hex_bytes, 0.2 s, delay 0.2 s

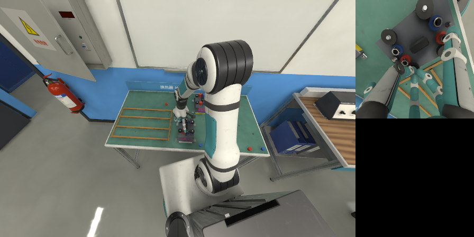R 21 716 496, -1 100 0, -100 -1 2, 0, tips 0 -6 143, 98 -32 141, 8 6 144, -5 6 144, -103 -33 137. Base. Camera 828, 0 82 58, 100 0 0

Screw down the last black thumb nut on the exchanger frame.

8068147C77F38067F1FFF8007E381E7E380481E81481D80D7EA81380D82E80F81C800800800
